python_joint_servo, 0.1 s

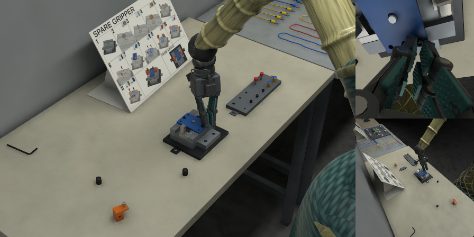R joints 139 9 -6 101 4 -53 18, 691 -320 85, -25 15 -96, -52 -86 0, 8. Torso joints 612. Base. Camera -110 747 1164, 51 -59 -63, -75 -66 0
arm.servo_j([2.418, 0.165, -0.113, 1.766, 0.068, -0.918, 0.308])
arm.gripper.move(0.008)
torso.move(0.612)
base.move(0.000, 0.000, 0.000)

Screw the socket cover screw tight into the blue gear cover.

arm.servo_j([2.423, 0.159, -0.137, 1.780, 0.160, -0.890, 0.433])
arm.gripper.move(0.000)
